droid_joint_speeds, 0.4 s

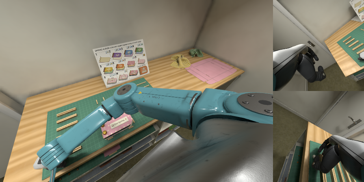R joints 71 -9 -102 81 36 -55 56, 376 200 29, 0 0 -100, 62 78 0, 7, tips 18 31 106, 18 63 108, 6 44 74. L joints 52 105 -14 121 101 -79 27, 362 417 406, 0 0 -100, -100 0 0, 13, tips 17 -27 107, 17 -67 108, 6 -44 74. Torso joints 335. Base. Head -37 47. Camera 122 -48 570, 54 -41 -73, -60 -80 0

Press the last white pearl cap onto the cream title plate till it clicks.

[-0.21, 0.00, 0.08, -0.13, -0.13, 0.04, -0.14, 0.92, 0.000, 0.000, 0.000, 0.000, 0.000, 0.000, 0.000, 0.000, 0.000, 0.01, 0.00, -0.01, 0.00, 0.00, 0.01, 0.00, 0.86, 0.000, 0.000, 0.000, 0.000, 0.000, 0.000, 0.000, 0.000, 0.000, 0.002, 0.000, 0.000, 0.000, 0.00, 0.00]
